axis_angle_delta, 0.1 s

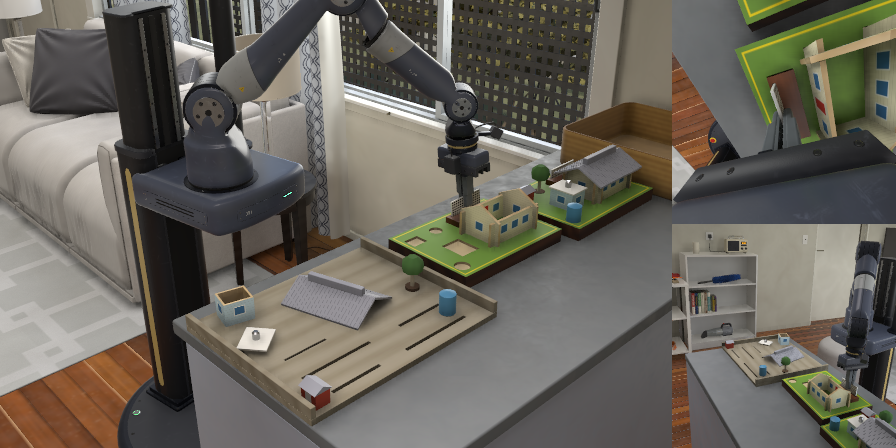R 487 331 68, 8 4 -100, 98 -19 7, 3. Base. Camera 1328 -1075 822, -59 68 -44, 76 64 -3

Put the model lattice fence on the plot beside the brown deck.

position: -0.1 -0.1 -0.1; gripper: 0.0
base: 0.0 0.0 0.0
